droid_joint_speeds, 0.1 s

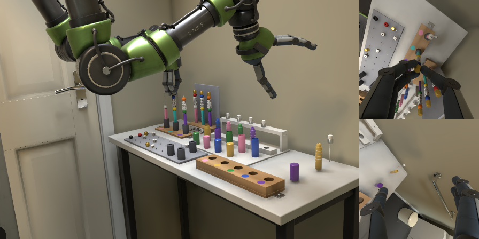R joints 16 2 118 9 -104 13, 578 -348 300, 78 -24 -58, 47 -39 79, 126, tips 0 -75 146, 12 74 147, -12 74 147. L joints 5 21 78 -14 -61 -158, 656 294 171, 0 0 -100, 91 41 0, 2, tips 0 11 145, 12 -12 147, -12 -5 146. Torso joints 779. Base. Camera -174 -952 416, 55 80 -24, 81 -58 -7

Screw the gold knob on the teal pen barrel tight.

[0.00, 0.00, 0.00, 0.00, 0.00, 0.00, 0.00, 0.000, 0.000, 0.000, 0.000, 0.000, 0.000, 0.000, 0.000, 0.000, -0.18, 0.29, -0.44, -1.02, -0.93, 2.14, 0.94, 0.000, 0.016, 0.000, 0.000, -0.018, -0.003, 0.000, -0.016, -0.002, 0.000, 0.000, 0.000, 0.00]
